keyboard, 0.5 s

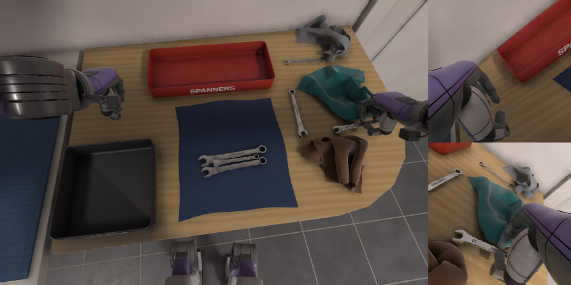R 389 479 266, 0 100 0, -10 0 100, 1, tips 18 35 106, 19 56 108, 6 45 63, -11 43 56. L -215 409 273, 0 100 0, 5 0 -100, 6, tips 18 -32 107, 18 -62 108, 6 -44 74, -10 -40 66. Base. Head 0 66. Camera 496, 0 91 41, 100 0 0

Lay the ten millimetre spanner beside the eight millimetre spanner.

R> a2 r12 w1 x1
